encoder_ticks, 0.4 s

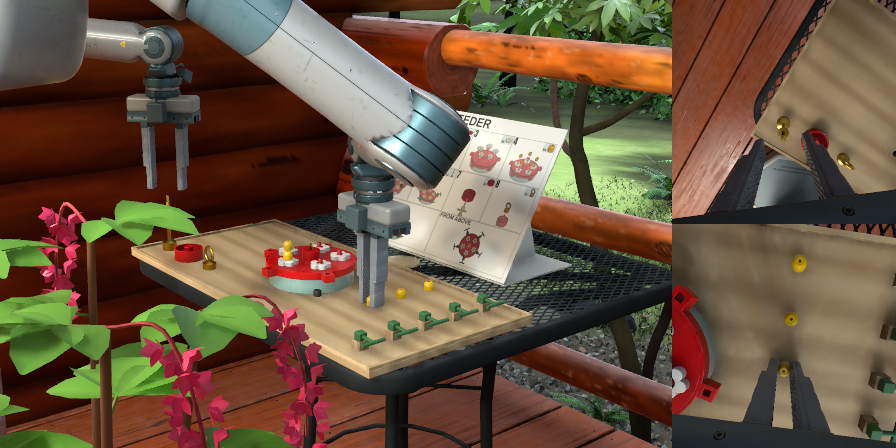R joints 27 50 -51 102 -128 82 64, 491 -354 758, 0 0 -100, -39 -92 -1, 16. L joints 65 31 -86 100 -112 85 87, 571 131 876, 0 0 -100, 31 -95 0, 49. Torso joints 820. Camera -816 -1031 1292, 84 48 -27, 50 -87 0
2351,2619,1464,3211,589,2983,2772,16,2790,2404,1073,3187,768,3014,3040,49,820

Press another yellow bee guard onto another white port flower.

2387,2600,1467,3256,598,3051,2815,0,2790,2404,1073,3187,768,3014,3039,49,820
